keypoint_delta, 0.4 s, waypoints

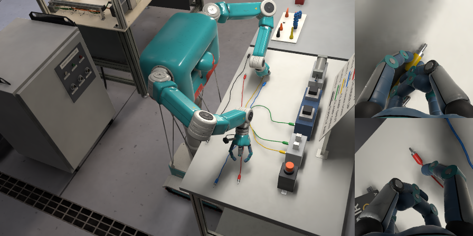R 76 1337 874, -14 84 -53, 23 55 80, 0, tips 0 16 98, 23 0 123, 0 -16 74, -23 0 123. L 296 1422 1516, 29 84 46, 43 -55 72, 0, tips 0 -16 98, 10 0 125, 0 15 74, -12 0 126. Base. Camera 1437, -12 75 65, 99 16 0

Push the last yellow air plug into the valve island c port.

R500500500t500508487i499500500m500498505r500500500 L500501500t500493487i484500491m500502505r515500492
